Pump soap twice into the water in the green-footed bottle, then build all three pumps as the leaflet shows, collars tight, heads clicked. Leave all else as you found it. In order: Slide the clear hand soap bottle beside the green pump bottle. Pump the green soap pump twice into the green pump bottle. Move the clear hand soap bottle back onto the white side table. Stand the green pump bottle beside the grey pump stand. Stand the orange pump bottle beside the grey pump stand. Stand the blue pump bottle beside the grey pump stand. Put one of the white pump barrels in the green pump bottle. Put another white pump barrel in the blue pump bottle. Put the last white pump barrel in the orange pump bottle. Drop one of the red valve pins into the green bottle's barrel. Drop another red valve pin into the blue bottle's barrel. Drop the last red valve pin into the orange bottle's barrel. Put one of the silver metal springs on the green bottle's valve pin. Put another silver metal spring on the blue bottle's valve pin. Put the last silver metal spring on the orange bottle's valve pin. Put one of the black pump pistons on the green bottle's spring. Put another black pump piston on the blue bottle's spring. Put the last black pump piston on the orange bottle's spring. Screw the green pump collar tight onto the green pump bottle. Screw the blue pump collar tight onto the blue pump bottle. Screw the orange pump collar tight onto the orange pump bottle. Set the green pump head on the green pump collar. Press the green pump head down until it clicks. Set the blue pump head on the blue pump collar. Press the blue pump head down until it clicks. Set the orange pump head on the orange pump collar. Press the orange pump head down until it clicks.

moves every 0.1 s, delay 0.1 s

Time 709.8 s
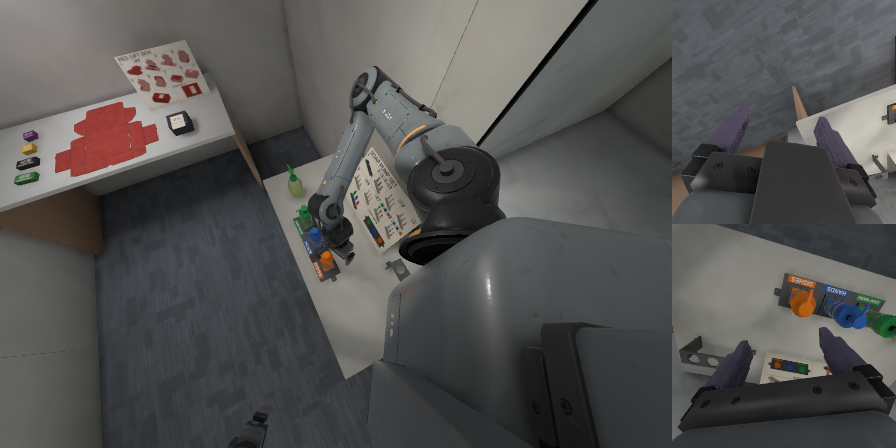C566 R498698310500600500424500565094e520590372 L448693186500600500518500598094e535650165 E420566

hold
hold
hold
hold
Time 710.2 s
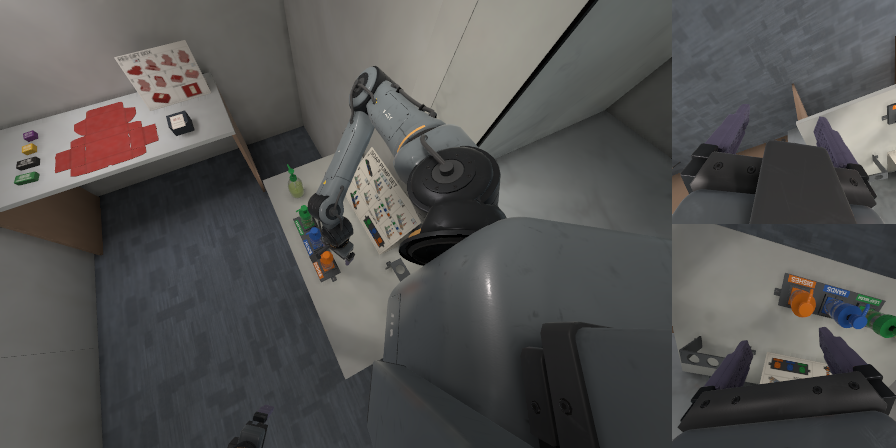C566 R498699310500600500424500565094e520590372 L448693186500600500518500598094e535650165 E420566

hold
hold
hold
hold
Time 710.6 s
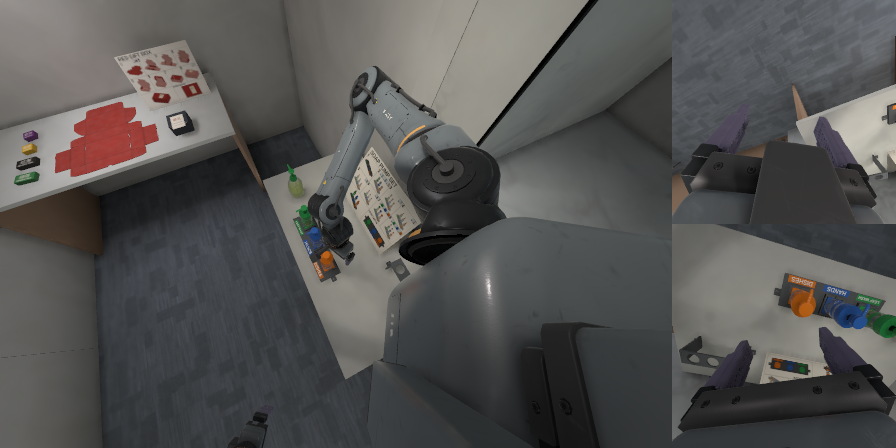C566 R498699310500600500424500565094e520590372 L448693186500600500518500598094e535650165 E420566

hold
hold
hold
hold
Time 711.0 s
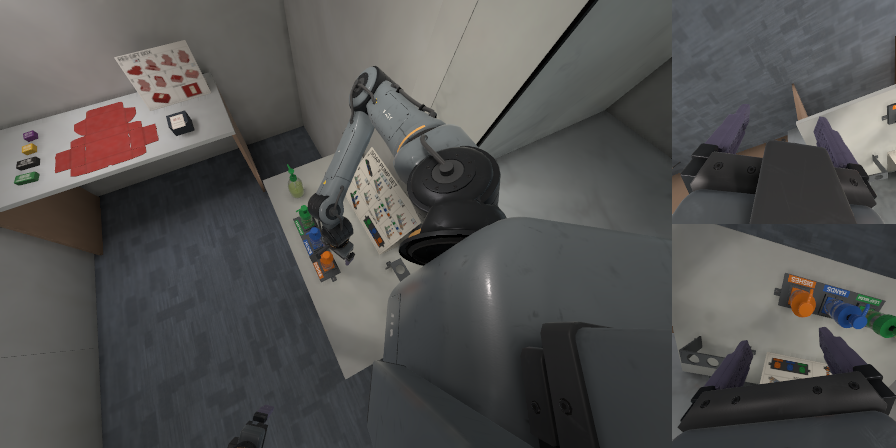C566 R498699310500600500424500565094e520590372 L448693186500600500518500598094e535650165 E420566

hold
hold
hold
hold
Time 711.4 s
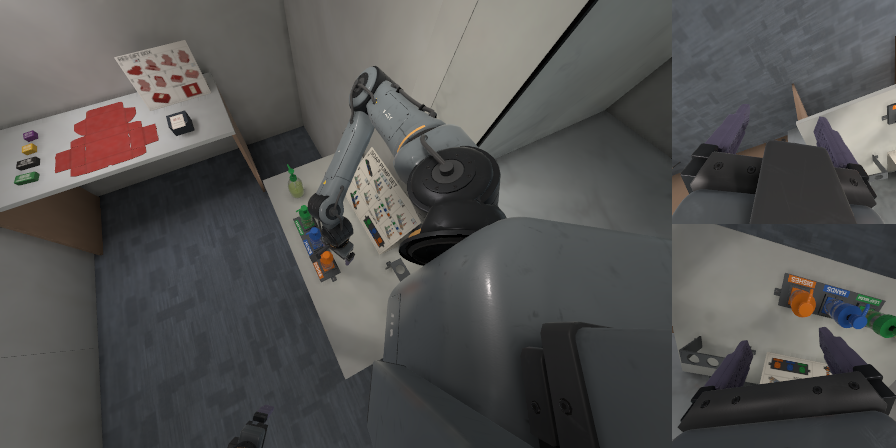C566 R498699310500600500424500565094e520590372 L448693186500600500518500598094e535650165 E420566

hold
hold
hold
hold
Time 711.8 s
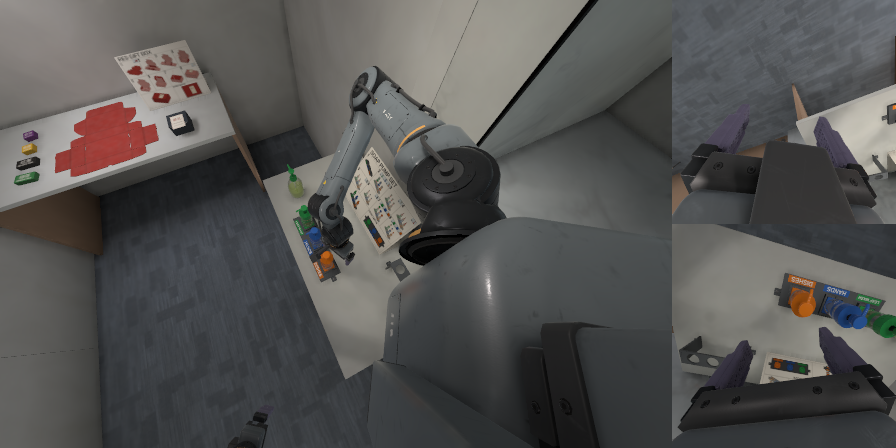C566 R498699310500600500424500565094e520590372 L448693186500600500518500598094e535650165 E420566

hold
hold
hold
hold
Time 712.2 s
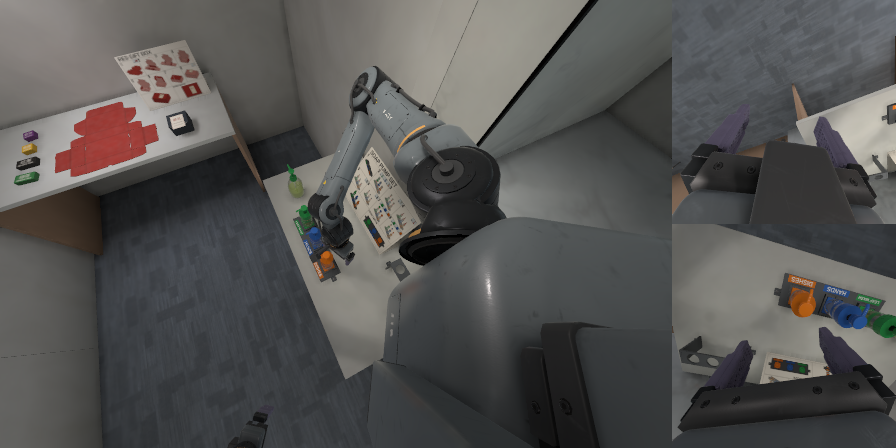C566 R498699310500600500424500565094e520590372 L448693186500600500518500598094e535650165 E420566

hold
hold
hold
hold
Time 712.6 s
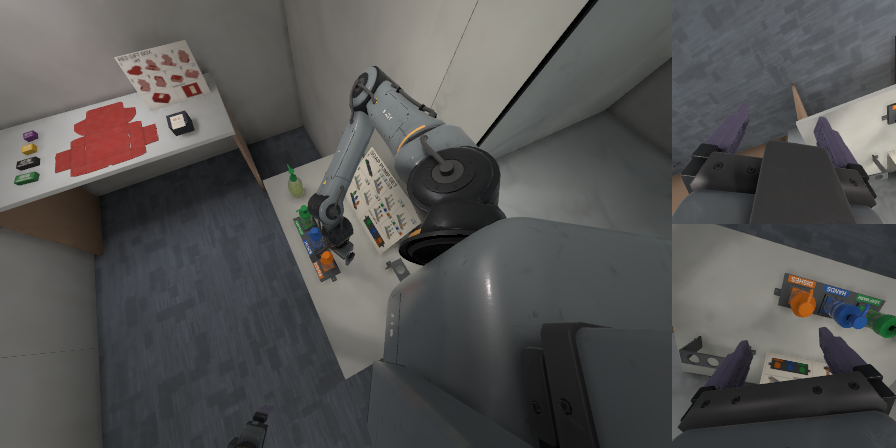C566 R498699310500600500424500565094e520590372 L448693186500600500518500598094e535650165 E420566

hold
hold
hold
hold
